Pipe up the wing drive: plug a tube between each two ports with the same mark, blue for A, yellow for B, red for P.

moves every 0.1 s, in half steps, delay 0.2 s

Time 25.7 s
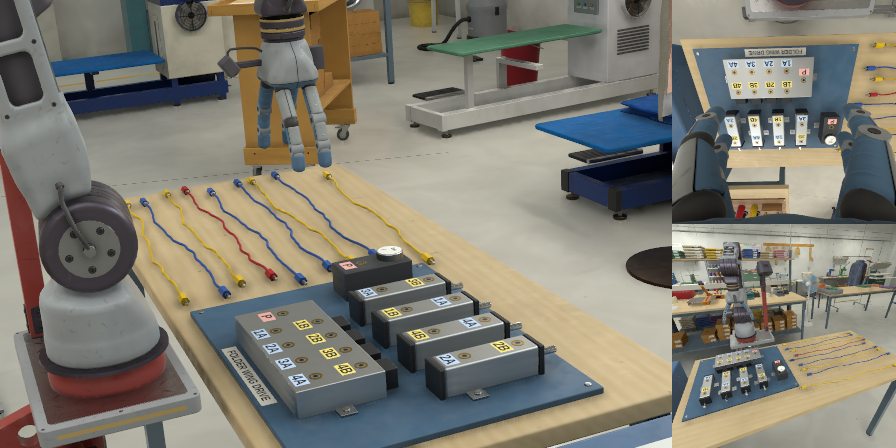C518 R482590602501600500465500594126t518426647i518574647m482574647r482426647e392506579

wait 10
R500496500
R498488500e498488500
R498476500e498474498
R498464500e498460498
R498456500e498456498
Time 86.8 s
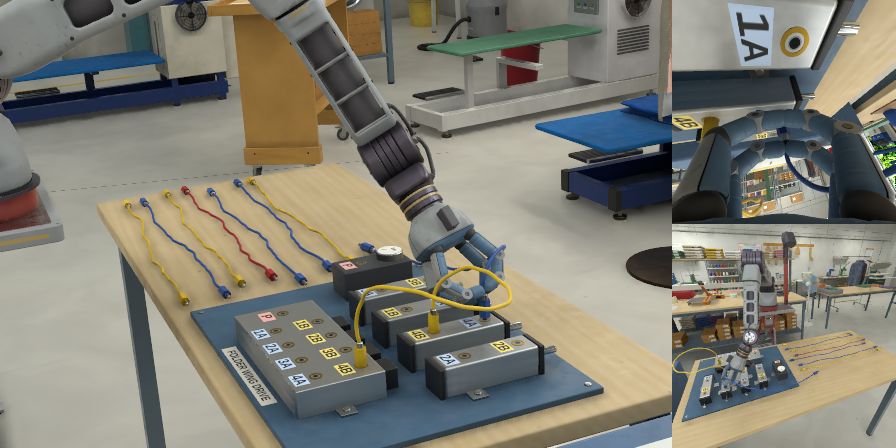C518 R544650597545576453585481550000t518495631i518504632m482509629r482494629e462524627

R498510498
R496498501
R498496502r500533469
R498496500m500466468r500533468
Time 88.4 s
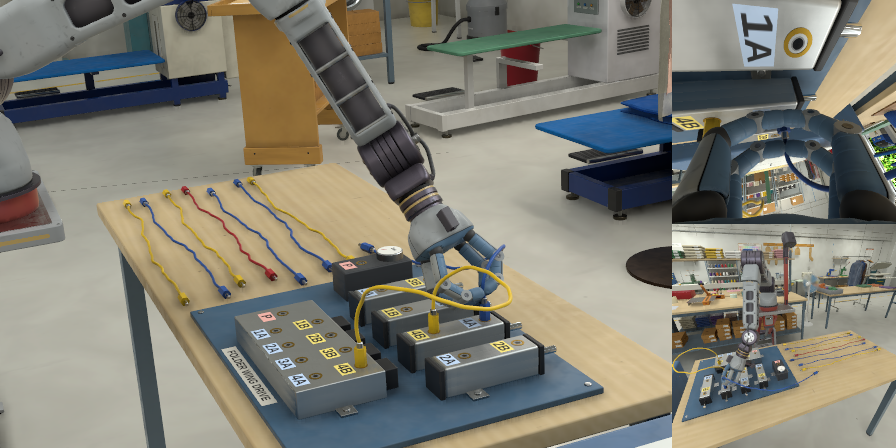C518 R543650597544577453585482550000t518495631i518504632m482508630r482494630e462523627

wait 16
Rt500522479i500467465m500468470r500531470
R500500500t500508491i500482483m500482486r500517486
R500502500t500491499i500508496m500505498r500494498
R497500504t500482500i500520499m500515500r500483500
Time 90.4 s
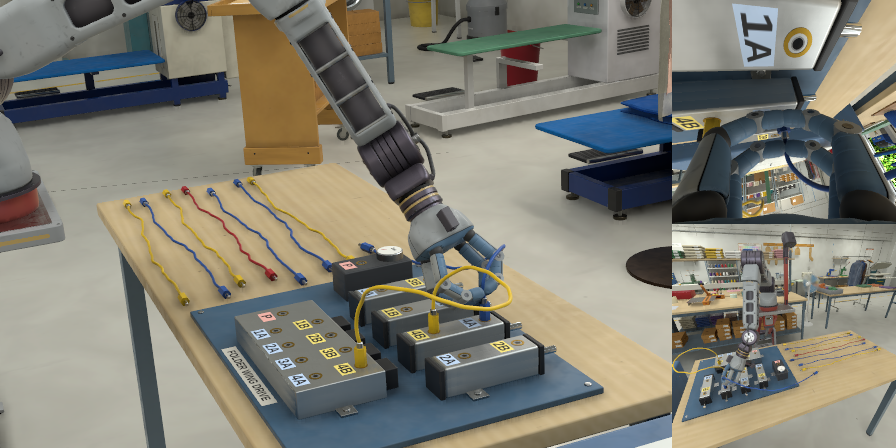C518 R543650597544577453585482550000t518495631i518504632m482508630r482494630e462523627

R489488514t500483502m500518501r500480501
R478470528m500516501r500485502
R466450544m500511501r500495501
R456438556m500507500
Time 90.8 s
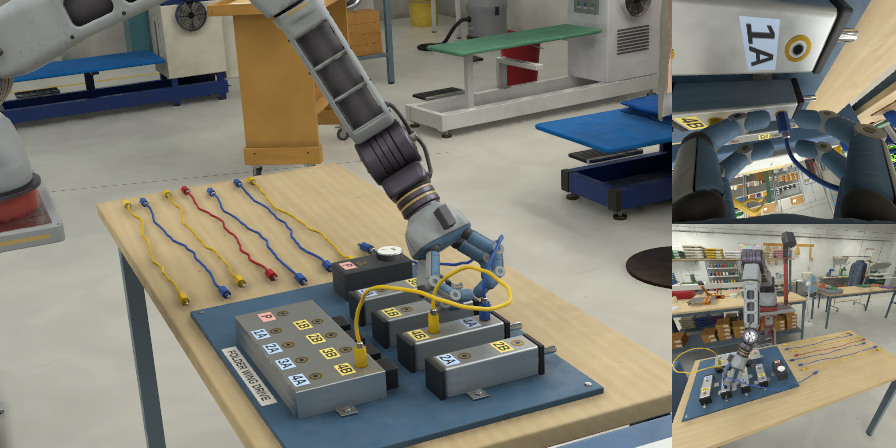C518 R542648599544577453585482550027t518478631i518521630m482522630r482478630e462522628

R445426568m500503500r500501500
R440422575m500496500
R438418581m500494500
R436418583500502502500
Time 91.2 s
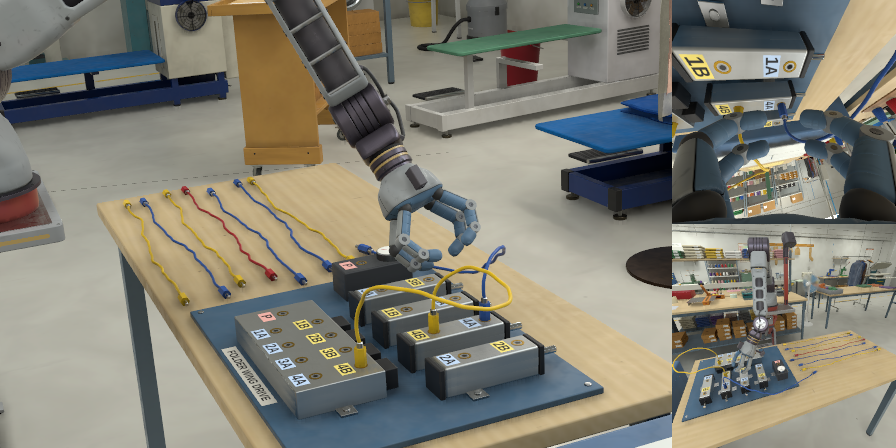C518 R531633613544577453585481550032t518476631i518524630m482529631r482476631e452505637

R437420587501502504500
R439428588502502509500
R455460581509502518500
R470492576514504529500
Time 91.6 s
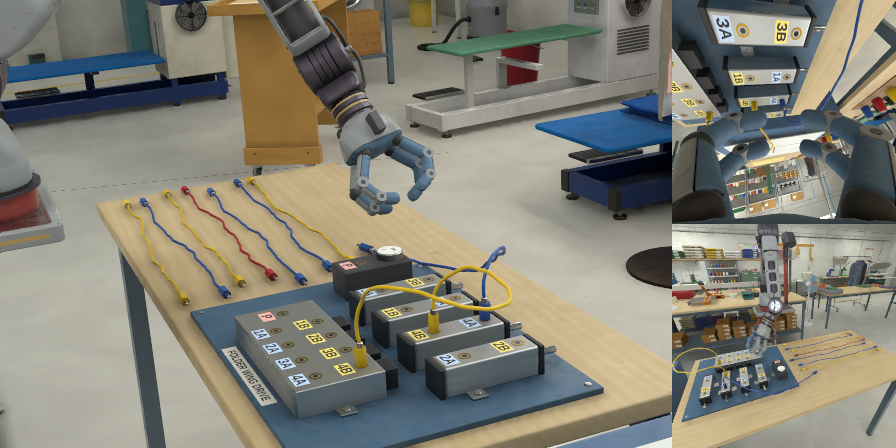C518 R519618628543577454585482549032t518476631i518524630m482524630r482476631e442493645

R483518574521502537500
R486526577524502540500
R492534578528502543500
R495540583534500544500
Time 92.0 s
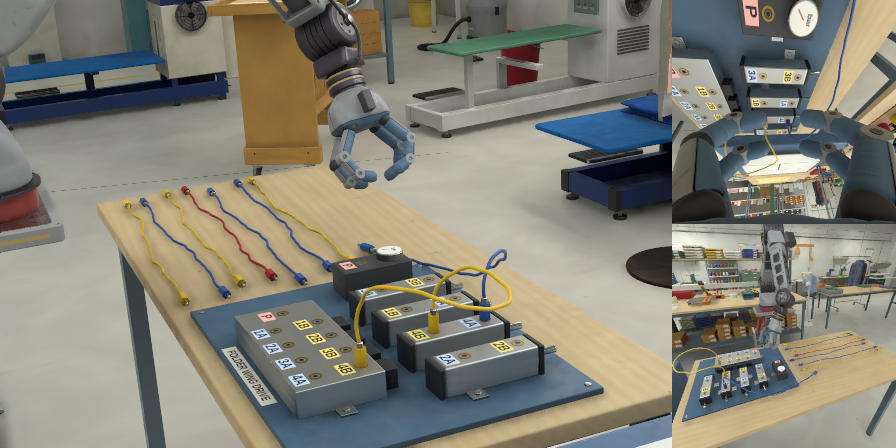C518 R513617644526589462588495547032t518476631i518524630m482524630r482476631e437489650

R497544593542500545500
R496540607552500545500
R498530620560498545500
R497520622565498542500
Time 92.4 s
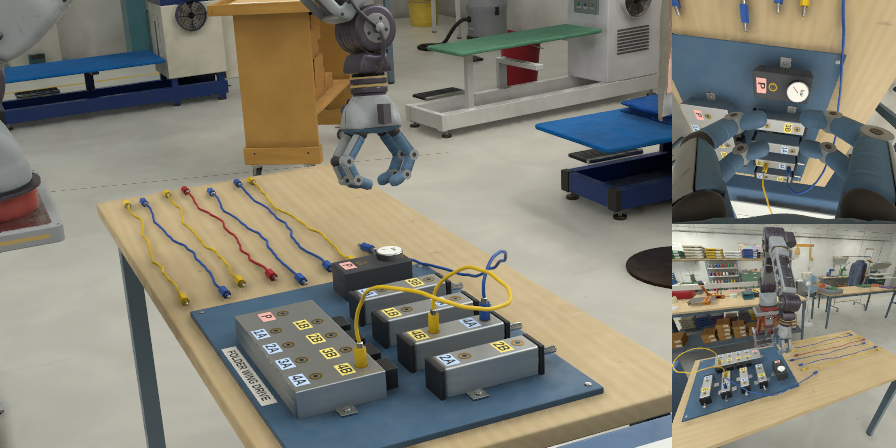C518 R510626666492599490587511547032t518476631i518524630m482524630r482476631e446501653

R499532614562500535500
R500550598558502528500
R500568580549502520500
R499574563540502512500
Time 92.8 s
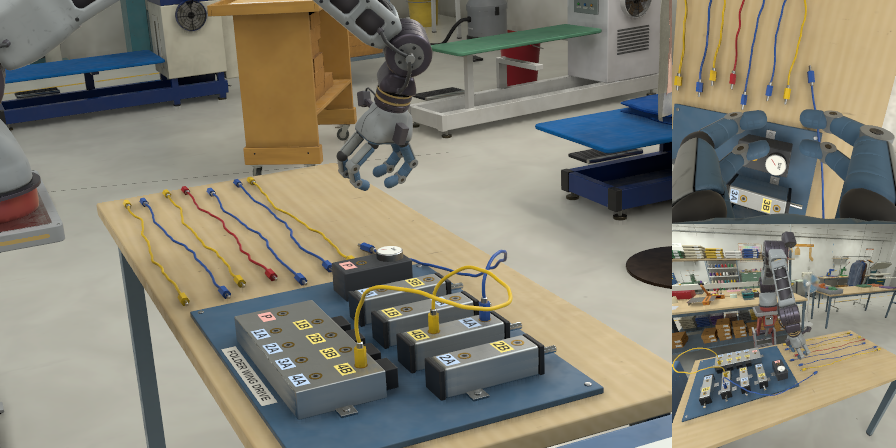C518 R509631688470592526584512553032t518476631i518524630m482524630r482476631e454513653

R500576551533502509500
R499576543529502508500
R501572537525502507500
R499564533522502504500
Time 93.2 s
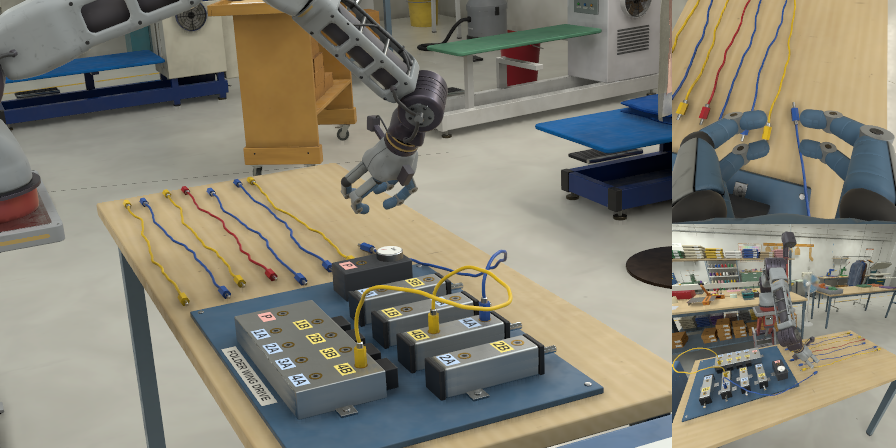C518 R508645702462579549583506555032t518476631i518524630m482524630r482476631e461531654

R499550524518502504500
R499536516512502502500
R500518508506502501500
hold
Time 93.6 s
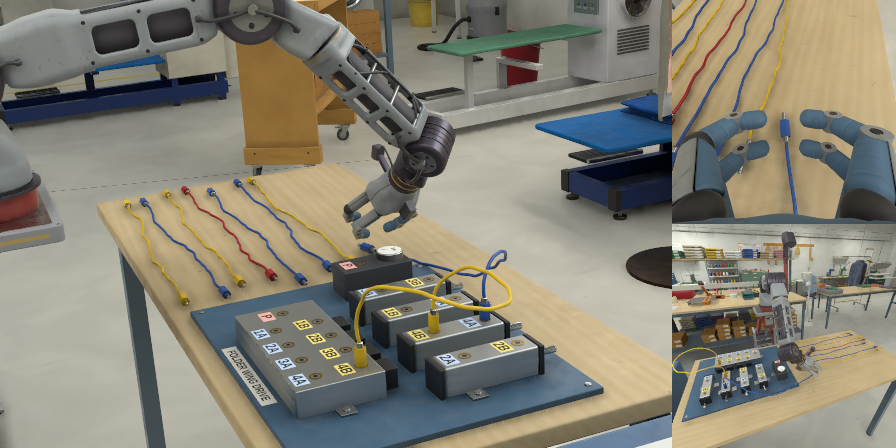C518 R508656709460570560584501555032t518476631i518524630m482524630r482476631e465548654

R500502500
hold
hold
hold
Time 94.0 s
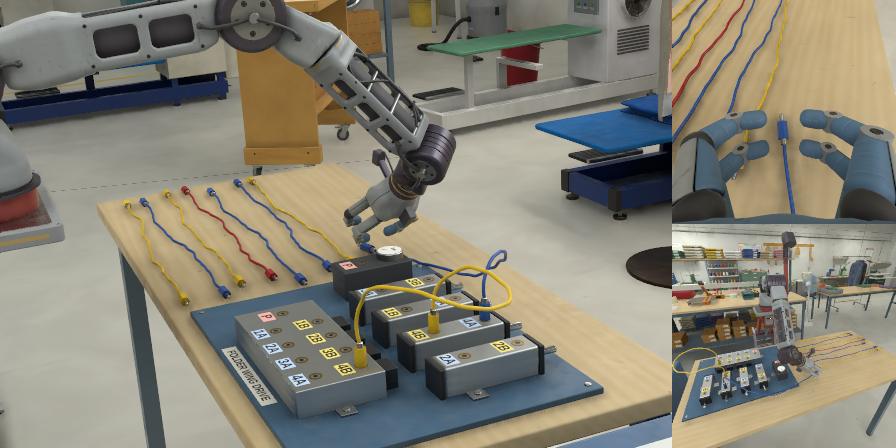C518 R508658709460569561584501554032t518476631i518524630m482524630r482476631e465550654

R500516500502492500500t500503500i500497500m500497500r500504500
R500530500502484500500t500504500i500495500m500495500r500505500
R500536500500486500500r500505500
R500524500t500503500i500495500m500495500r500505500
R500520500t500503500i500495500m500495500r500505500
